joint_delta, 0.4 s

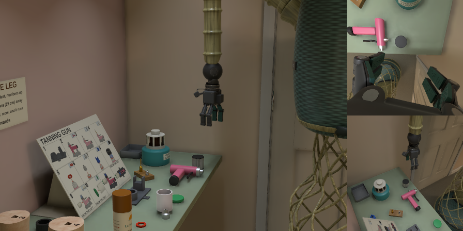R joints 132 22 -19 129 -38 1 36, 471 -445 217, 0 0 -100, -45 -89 0, 100. Torso joints 845. Camera 471 1517 658, 9 -97 -21, -100 -9 0

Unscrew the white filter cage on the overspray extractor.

R500527549396601392579495
